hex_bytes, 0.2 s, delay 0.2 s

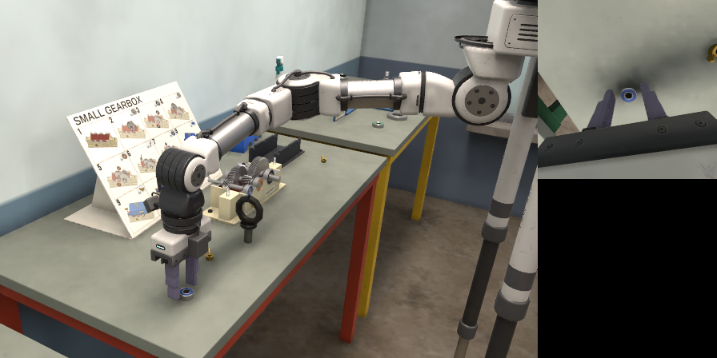R -127 546 768, 0 100 0, 48 0 87, 41. Base. Camera 569, 2 40 92, 100 -5 0

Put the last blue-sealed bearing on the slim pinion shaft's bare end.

800800800800800800A9C800800800
